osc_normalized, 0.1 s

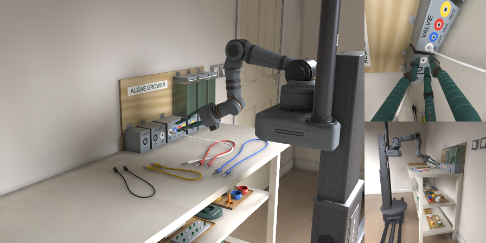R 659 -133 953, 89 11 -44, -10 -89 -44, 29. Base. Camera -346 1315 1414, 55 -80 -24, -82 -57 -1

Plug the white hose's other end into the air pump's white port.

[-0.122, 0.074, -0.012, -0.003, 0.002, 0.142, 0.54, 0.000, 0.000, 0.000]
